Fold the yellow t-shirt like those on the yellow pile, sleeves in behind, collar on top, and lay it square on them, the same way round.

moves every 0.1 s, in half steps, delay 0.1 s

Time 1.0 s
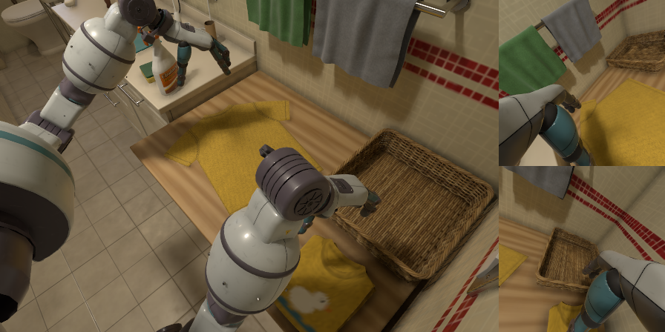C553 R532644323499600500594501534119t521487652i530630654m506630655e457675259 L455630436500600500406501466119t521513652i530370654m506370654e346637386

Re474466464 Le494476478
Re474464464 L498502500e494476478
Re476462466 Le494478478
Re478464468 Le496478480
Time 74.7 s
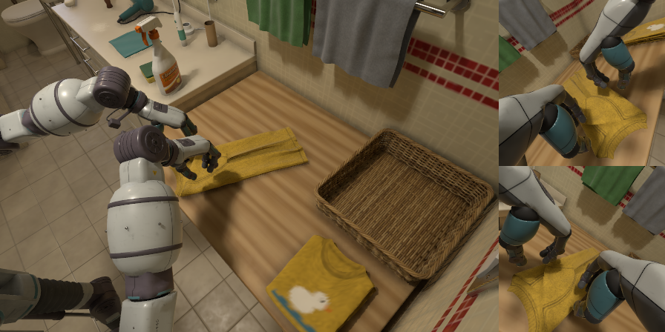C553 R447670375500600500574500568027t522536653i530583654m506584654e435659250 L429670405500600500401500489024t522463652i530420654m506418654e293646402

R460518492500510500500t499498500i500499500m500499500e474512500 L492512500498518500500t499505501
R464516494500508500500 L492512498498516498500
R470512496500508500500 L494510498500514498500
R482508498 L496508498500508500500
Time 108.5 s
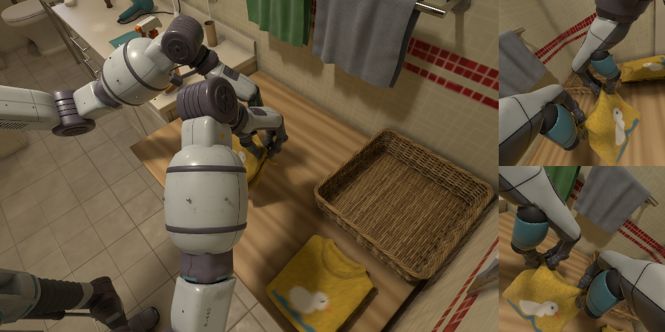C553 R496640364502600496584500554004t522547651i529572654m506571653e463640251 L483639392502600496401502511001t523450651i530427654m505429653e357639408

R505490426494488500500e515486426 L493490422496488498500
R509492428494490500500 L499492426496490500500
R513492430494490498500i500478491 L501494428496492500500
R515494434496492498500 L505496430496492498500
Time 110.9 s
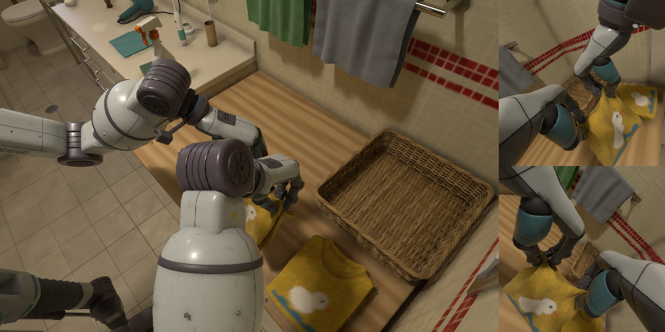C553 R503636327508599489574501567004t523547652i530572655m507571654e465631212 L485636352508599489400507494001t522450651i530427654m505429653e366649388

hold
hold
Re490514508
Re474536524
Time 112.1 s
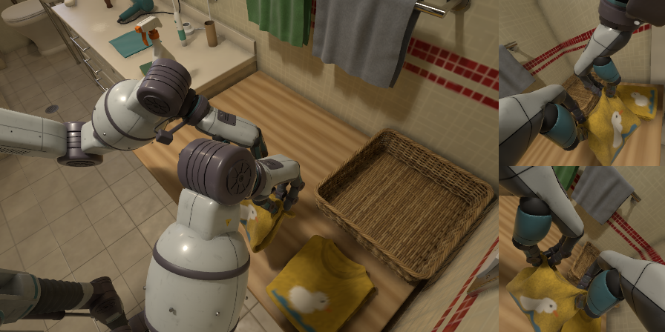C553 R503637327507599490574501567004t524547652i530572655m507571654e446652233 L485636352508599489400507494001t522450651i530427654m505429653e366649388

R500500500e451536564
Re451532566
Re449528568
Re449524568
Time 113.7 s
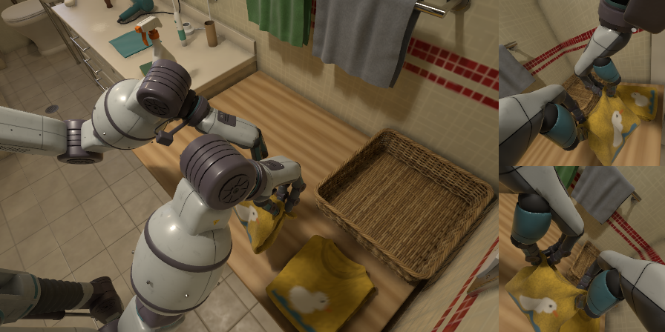C553 R504637326509599489573501568004t524547652i530572655m507571654e426663258 L486636351508599489400507493001t522450651i530427654m505429653e367647390

R512502482e522494460 L508502480498498498500
R512504480498498500500e522494458 L508504480
R514502478e522492454 L510502478498498500500e512498496
R516504476500496500500e520492454 L512502476498498500500e514490506
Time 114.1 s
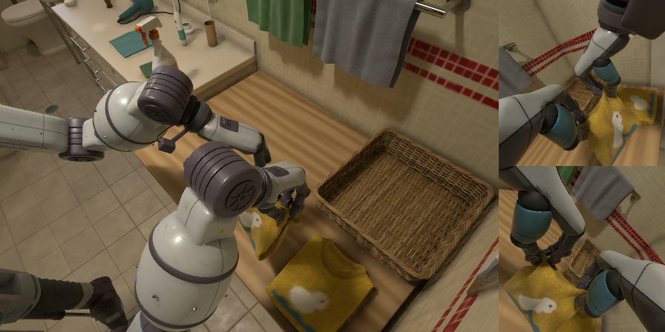C553 R506638322509599487573502569004t524547652i530572655m507571654e430661250 L488637346509599488401508492001t522450651i530427654m505429653e368647390

R518504474500498498500e514494460 L514502474498496498500e514484514
R518506472498498498500e506498470 L514506472e514490506
R518504470 L514506470e516496494
R518504470498496500500 L516504468498498498500e518490500
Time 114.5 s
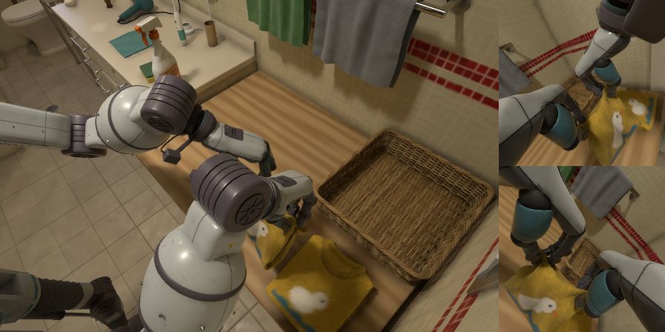C553 R509639317510599487572502570004t524547652i530572655m507571654e432661244 L491638341510599487401508490001t522450651i530427654m505429653e371645391

R520504468 L518504468498496498500e520480512
R522506468498496498500 L518506468e520486506
R522506468 L518506468498496500500e520496488
R522506468498496498500 L518506464
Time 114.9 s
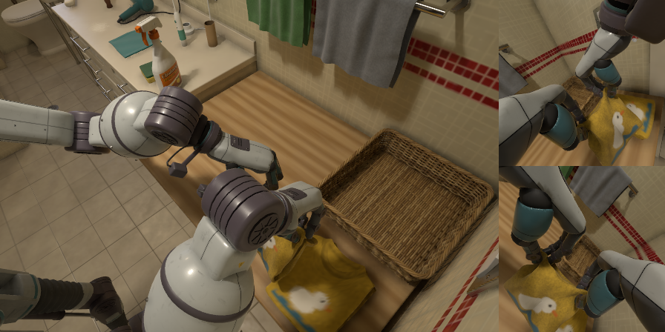C553 R513640311511598486570502572004t524547652i530572655m507571654e433660239 L494639334511599487401509488001t522450651i530427654m505429653e376642391

R522506466 L518504464498496498500
R522508466498496498500 L518506464
R522508466 L518508466498498498500
R524504466498498498500 L520506466498498498500
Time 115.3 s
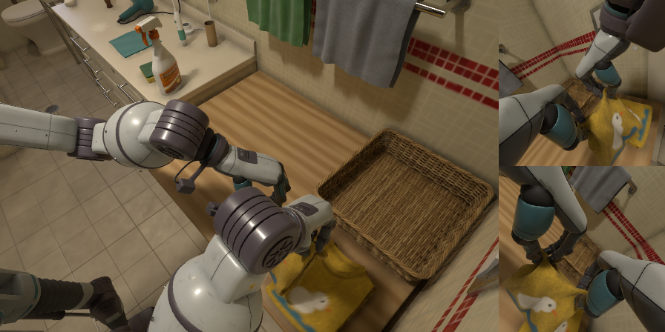C553 R518641304513598485568502573004t524547652i530572655m507571654e433659233 L498640327512598486402510486001t522450651i530427654m505429653e379643386

R524506468 L520508466498496498500
R524508466498498498500 L520508466
R522508468 L520508466
R522508468498496498500 L520508468500498498500
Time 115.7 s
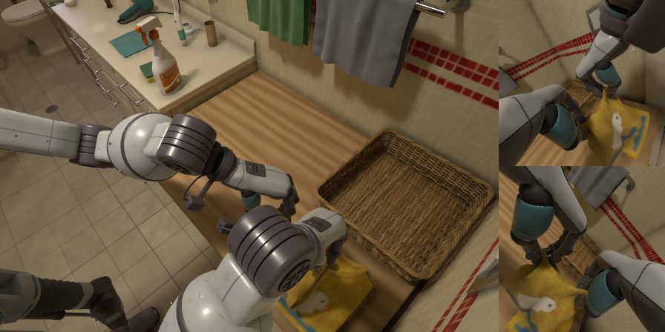C553 R522642297514598485567502574004t524547652i530572655m507571654e434658228 L502641320513598485402510484001t522450651i530427654m505429653e383644380

R522506470 L518506468498498498500
R520506472 L518508470m501509496
R520506472498498500500 L518506472498498498500
R520506474 L518506474
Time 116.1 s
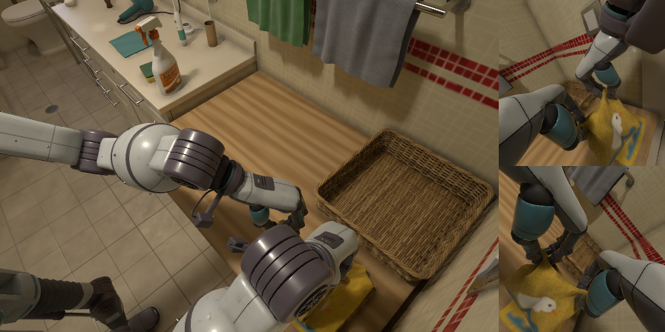C553 R527644291514598484566503575004t524547652i530572655m507571654e434657224 L506643314514598484402511483001t522450651i530427654m505429653e386644375

R518506476 L516506476
R518506478500498498500e496500490 L514506476500498500500
R516506478 L514504480
R514506480 L512504480500498498500e512498488
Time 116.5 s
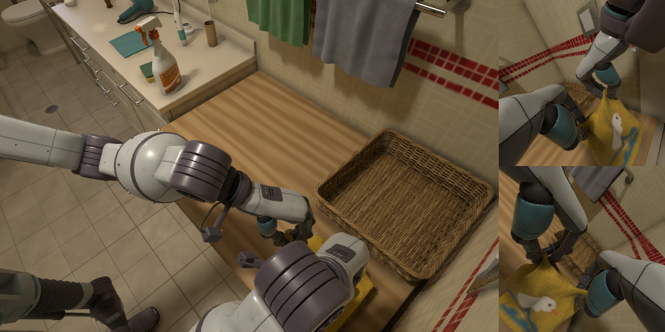C553 R530645287515598484565502576004t524547652i530572655m507571654e434657221 L509644309514598484402511481001t522450651i530427654m505429653e389644370

R512504482 L512504484e510498492
R512504484498500498500 L510506486e508498492
R510504488 L508502488498498500500
R510504490 L506502490
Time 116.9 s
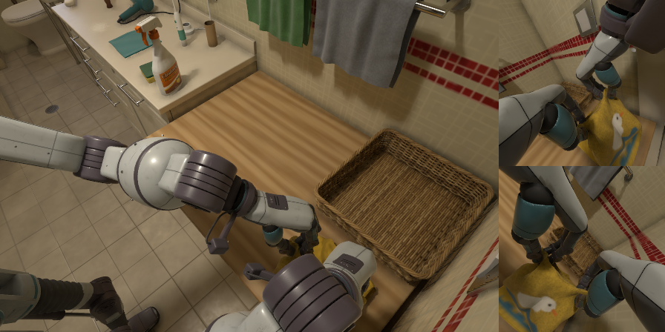C553 R532646284516597483565502576004t524547652i530572655m507571654e435656219 L512645306515598484403512480001t522450651i530427654m505429653e390644369

L504502494
R502500496
hold
R500500500 L498500500
hold
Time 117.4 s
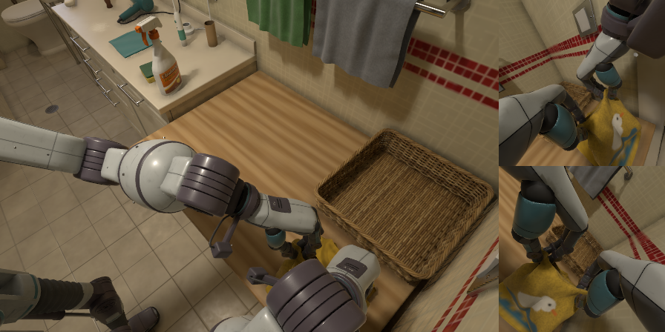C553 R533646283516597483565502576004t524547652i530572655m507571654e435656219 L512645305515597483403512480001t522450651i530427654m505429653e391644368

hold
hold
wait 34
Re498504512
Re490512536
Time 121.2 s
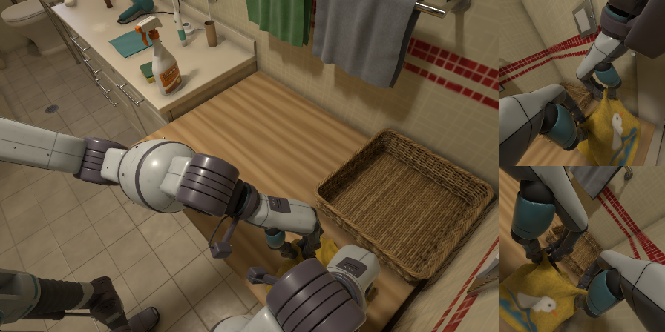C553 R533646283516597483565502576004t524547652i530572655m507571654e434656220 L512645305515597483403512480001t522450651i530427654m505429653e391644368

Re486520558
Re485520566
Re485518568
Re490512554
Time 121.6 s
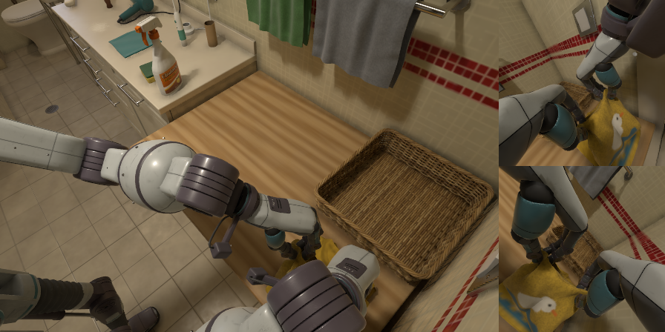C553 R533646283516597484565502576004t524547652i530572655m507571654e431660232 L512645305515597483403512480001t522450651i530427654m505429653e391644368

hold
hold
hold
hold
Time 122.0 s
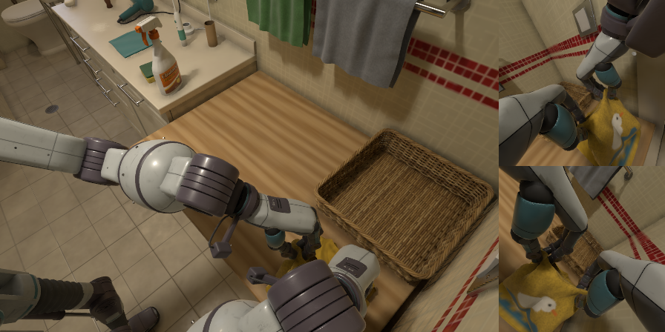C553 R533646283516597484565502576004t524547652i530572655m507571654e431661235 L512645305515597483403512480001t522450651i530427654m505429653e391644368

hold
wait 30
R498504496500498500500 L498502498
R496508492 L496506496
R494514490 L494510494
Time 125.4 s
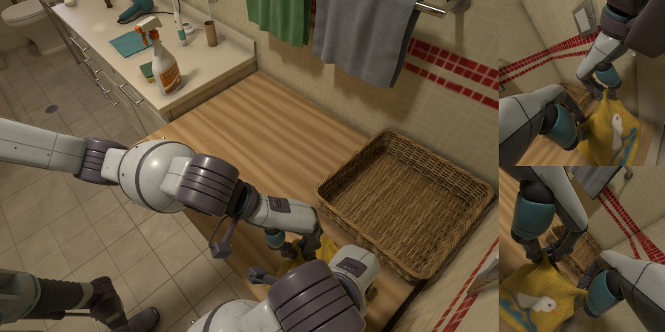C553 R533646282516597484565502576004t524547652i530572655m507571654e430661234 L512645305515597483403512480001t522450651i530427654m505429653e390644367

R492514492 L492512492
R494516494 L492514492
R494516494 L494518494
R496520494 L496520496
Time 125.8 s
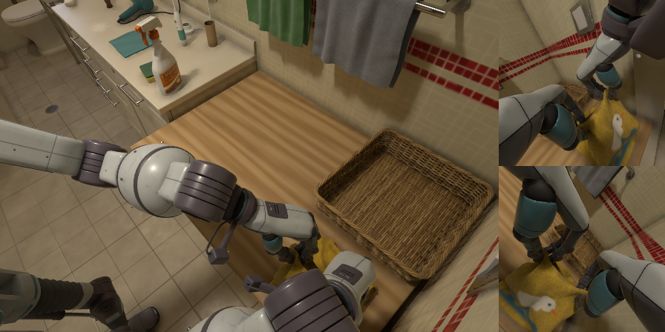C553 R531649281516597484564502576004t524547652i530572655m507571654e427662233 L511648303515597483403512480001t522450651i530427654m505429653e389646367

R498522496e484506500 L498522498
R502522498e488504504 L500522500
R504522502 L502522504
R508524506 L506524508
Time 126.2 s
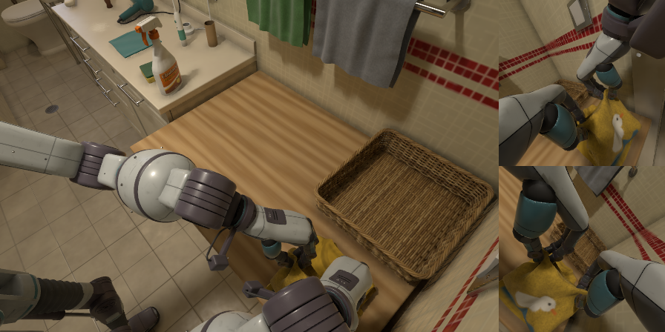C553 R531653280516597484564503576004t524547652i530572655m507571654e424663233 L510652303515597483403512480001t522450651i530427654m505429653e387647366

R510526510 L510526510
R512524510 L512524512
R514524512 L512522514
R512522512 L512522514
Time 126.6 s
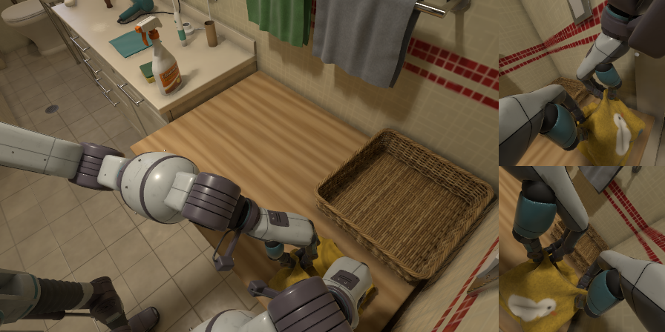C553 R533658282516597484564503576004t524547652i530572655m507571654e424664234 L512657304515597483403512480001t522450651i530427654m505429653e386648366

R512520512 L512522514
R512518510500500500500 L512520514
R512518510 L510518514
R512518510 L510518512e500496510
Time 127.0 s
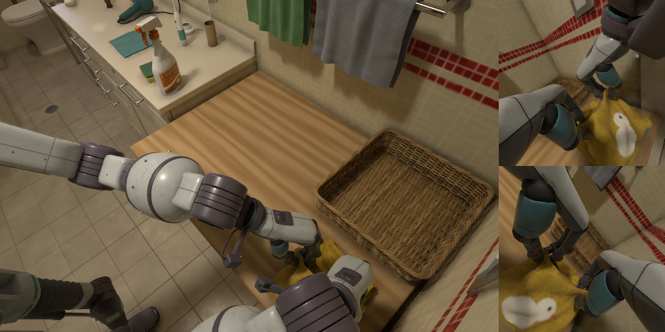C553 R535662285515597483564503576004t524547652i530572655m507571654e424664235 L515661307515597483403512480001t522450651i530427654m505429653e386648367

R512516512 L510514512
R510512510 L510514512
R508510508 L508510512
R506508506 L506508510
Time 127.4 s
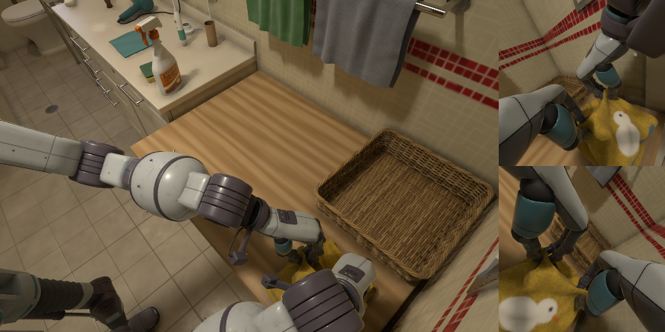C553 R538665287515597483565503576004t524547652i530572655m507571654e424664236 L517664309515597483403511480001t522450651i530427654m505429653e386647368

R506506506 L506506508
hold
hold
hold
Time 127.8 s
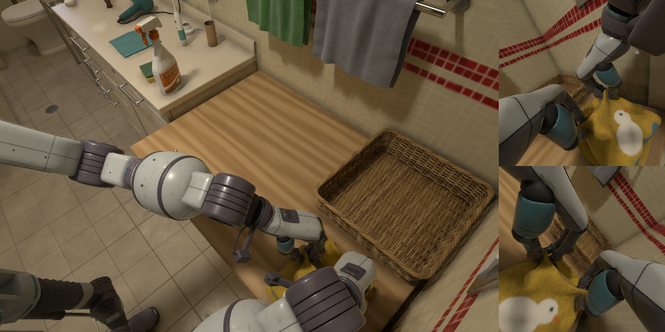C553 R538666288515597483564503576004t524547652i530572655m507571654e425664237 L518665310515597483403512480001t522450651i530427654m505429653e386647368

hold
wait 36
R504504502 L502502502502500498500
R506506506 L506506506
R508510508 L508510508
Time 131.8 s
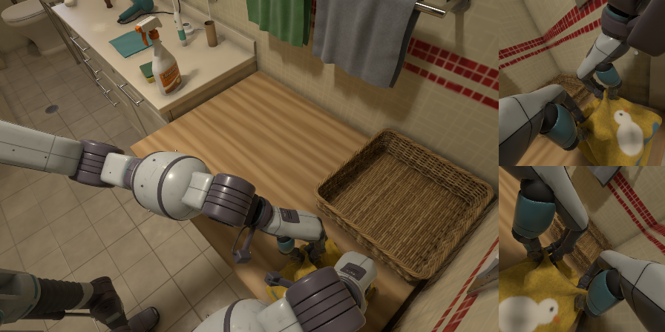C553 R539667288515597484564503576004t524547652i530572655m507571654e425663237 L518666310516597484403513480001t522450651i530427654m505429653e386647368

R510512508 L508510510
R512514510 L510512510
R512514510 L510514512
R512514512e502500514 L512516512
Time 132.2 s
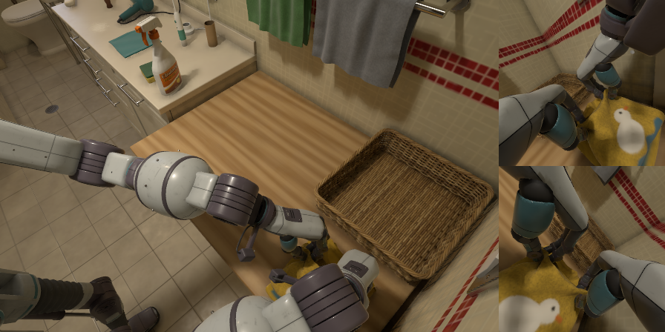C553 R541669290515597483565503576004t524547652i530572655m507571654e426663238 L520668312516597484403513480001t522450651i530427654m505429653e386647369

R512516512 L512516512
R512516512 L510516512
R512518508 L510518512
R510518508 L508518510
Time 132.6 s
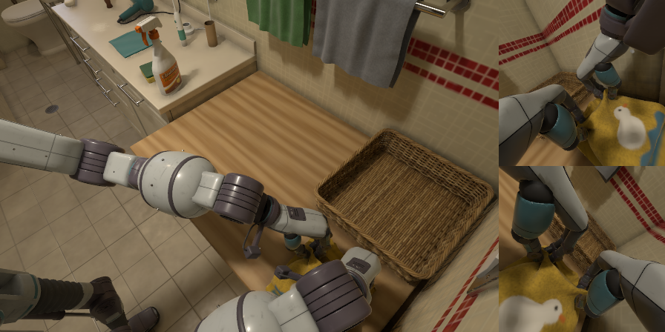C553 R543673292515597483565503576004t524547652i530572655m507571654e426663241 L523671315516597484403513480001t522450651i530427654m505429653e387646369

R508516506 L508516508
R506512506 L506514506
R504512504 L504512504
hold
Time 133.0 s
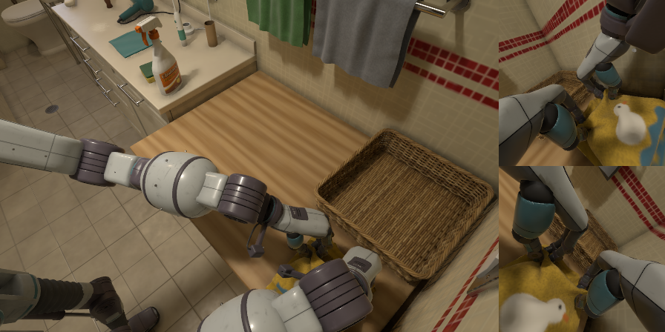C553 R544675293515597483565503576004t524547652i530572655m507571654e427663241 L524673316516597484403513480001t522450651i530427654m505429653e387646369

hold
R504506500
hold
hold
hold
hold
hold
hold
hold
hold
hold
hold
hold
hold
hold
R502506500
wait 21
L500506502
hold
hold
hold
hold
hold
R502502500t501526489i499479491m500491496 L500504502500500502500t503476490i499520492m501507497
R502500500t499514496i499489496m500496498 L502502502500500504500t501489496i499511496m501503499
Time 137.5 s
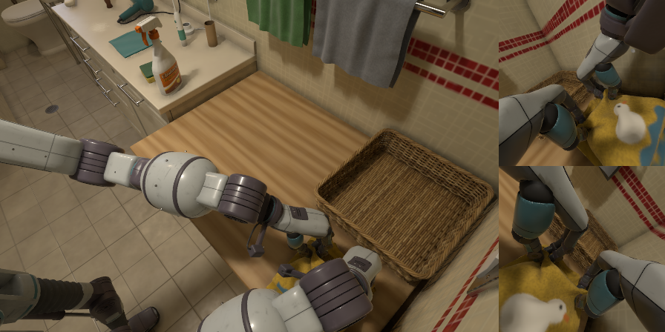C553 R544675294515597484564503576004t524547652i530572655m507571654e427663241 L524674316516597484403513480001t522450651i530427654m505429653e387646369

R502498500t498497500i499501499m499504500 L502500502t500507501i500499500m501496501
R502498500t497496501m500503500 L502500500500500504500t499508502m500498501
Rt498493501i499505500m500506501 L500500500500502504500t499512502i500496500m500494501
R502498500t498496501i500502500m500503500 L500498500498502504500i500498500m500498500
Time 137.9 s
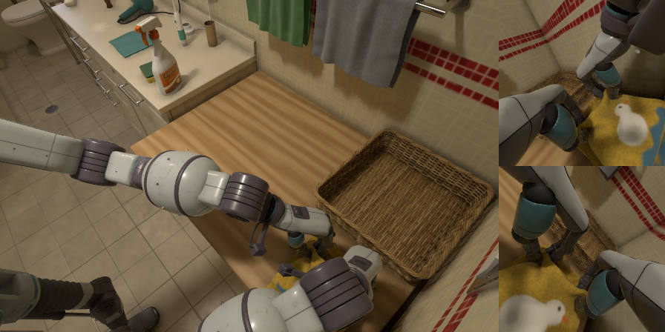C553 R544674294515597483564503576011t522542653i530574654m506574654e427663241 L524673316514598484403511480009t522456653i530426655m506426654e388645369

R502500502t499493500i500506500m500506500 L502500504t499510501i500495500m500495500
R504500504t499497500i500502500m500501500 L504500504500500504500t500503500i500498500m500499500
R506500504t499494500i500505500m500503500 L504500506500500504500t500502500i500496500m500496500
R506500504i500501500m500501500 L504498504t501498499i500499500m500499500
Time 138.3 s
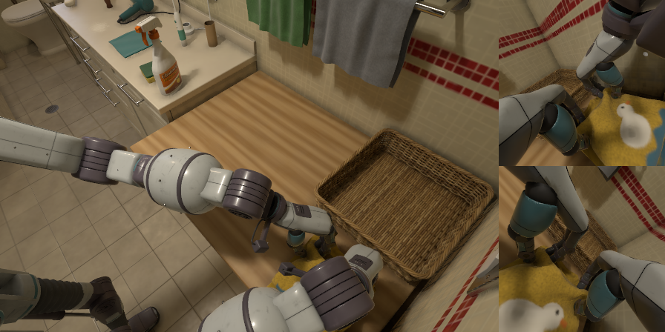C553 R545674294515597483564503576022t521536653i530579655m506579655e428663242 L524673317511598483402508481023t521465654i530421655m506422655e390644369

R506500504t500493500i500504500m500504500 L504500506500500502500t501502500i500496500m500496500
R506500506t500497499i500501500m500501500 L506498504500502504500t501500500i500499500m500499500
R506500506t500494499i500504500m500504500 L506500506t500504500i500496500m500496500
R506502506t501501500i500501500m500502500 L506500506498500504500t500501500i500499500m500499500
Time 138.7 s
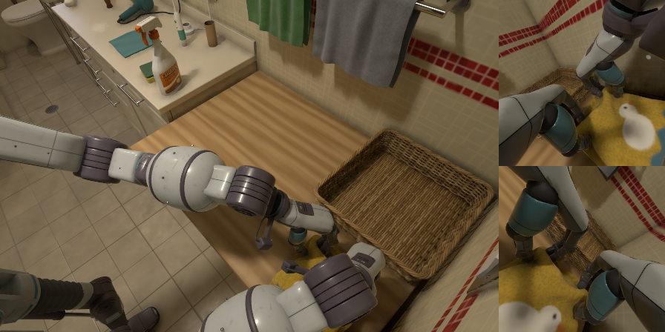C553 R546673295516597483564503576031t521531653i530582655m506582655e429662243 L525672318509598483402506482026t522465653i530419655m506419655e391643369

R504502504t501498500i500505500m500505500 L504502506t500505500i500496500m500495500
R504500504t501497501i500507500m500507500 L504498504t500507500i500494500m500493500
Rt500492500i500510500m500510500 L502500502500500502500t500510500i500491500m500490500
Rt500491500i500510500m500510500 Lt500511500i500489500m500489500
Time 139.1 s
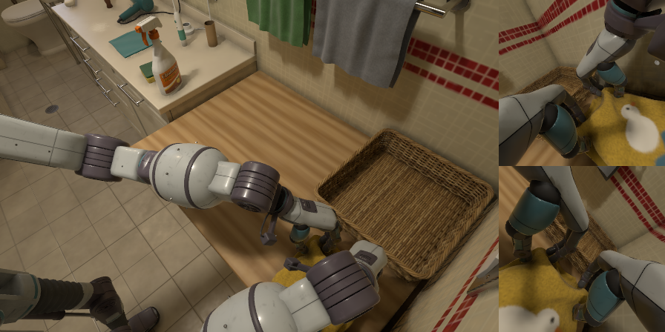C553 R547673296515597483564503576040t521527653i530588655m506588655e430662243 L526672319508598483402505481037t521471653i530413655m506413655e392642369

Rm500507500 Lt500508500m500492500
Lt500505500
hold
hold
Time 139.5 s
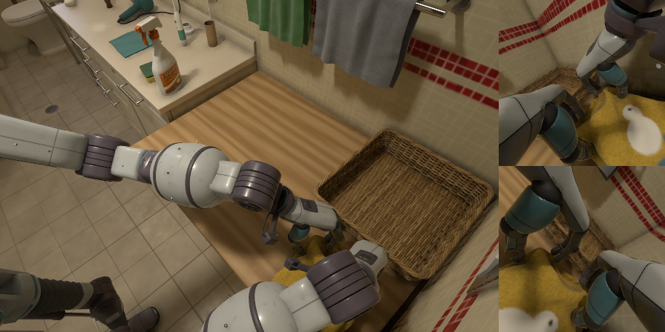C553 R547673296515597483564503576056t521520653i530597655m506597655e430662243 L526672319507598483402504481056t521480653i530404655m506403655e392642369

hold
R502494502 L502494500
R502486502 L502488502
R502478502 L502478502
R500478500 L500476502e506490512
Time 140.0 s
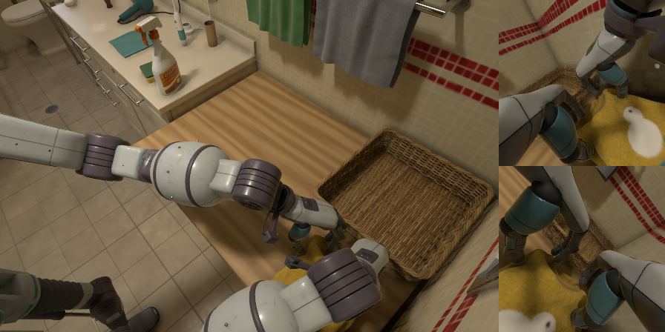C553 R548671296516597483564503576056t521520653i530597655m506597655e431661243 L527670319507598483402504481056t521480653i530404655m506403655e393642370

R500474500 L500472500
R498470498 L498472500
R496468496e508496506 L492472498
R492472492 L488470494
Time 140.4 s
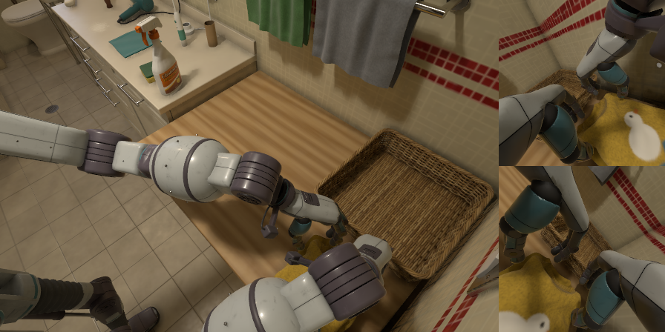C553 R547665296516597483564503576056t521520653i530597655m506597655e433660244 L526665319507598483402504481056t521480653i530404655m506403655e394640371

R488478490 L482476492
R486486486 L480486492
R484494482 L478494490
R484496480 L478496490
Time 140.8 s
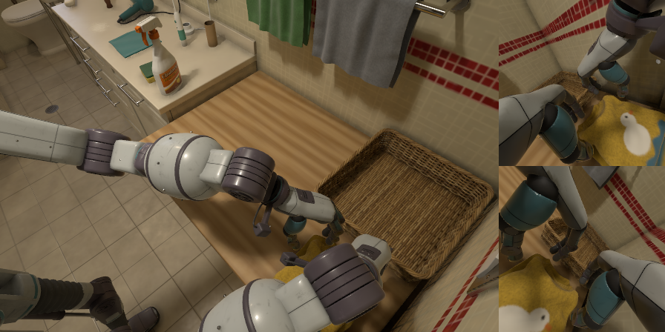C553 R545662293516597484564503576056t521520653i530597655m506597655e432661242 L522661318507598483402504481056t521480653i530404655m506403655e393641372

R484496480 L478498490500502500500
R488498484 L480500492
R492500490 L488500494
L496500498
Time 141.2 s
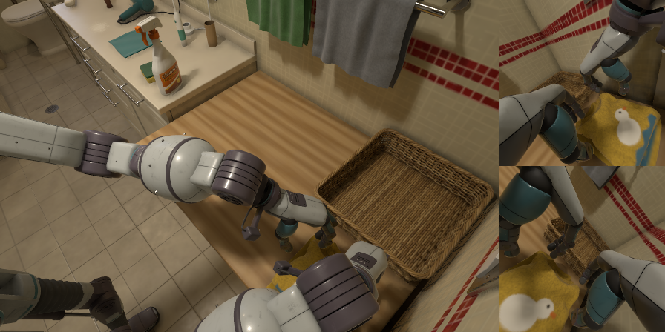C553 R542661290516597484564503576056t521520653i530597655m506597655e430662240 L518661316508598482402504482056t521480653i530404655m506403655e390642372

R500500500
hold
hold
hold
hold
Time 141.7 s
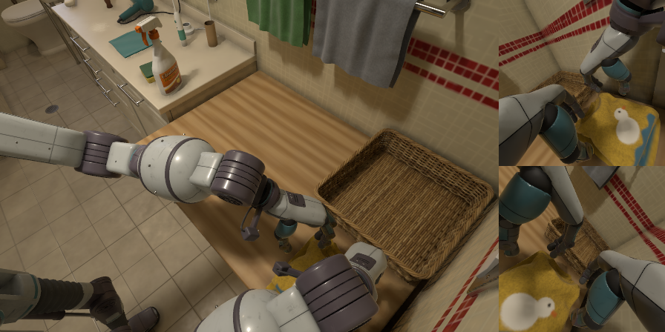C553 R542661290515597483564503576056t521520653i530597655m506597655e430662240 L518661316507598482402504482056t521480653i530404655m506403655e390642372

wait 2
R502500504t500505500i500496500m500496500 L504500500t500495500i500503500m500504500
R504502506t500508500i500493500m500493500 L510502500t500493500i500507500m500507500
R508502508t500506500i500490500m500490500 L514502498i500510500m500510500
R508506508t500505500i500494500m500494500 L516504498t500494500i500505500m500506500
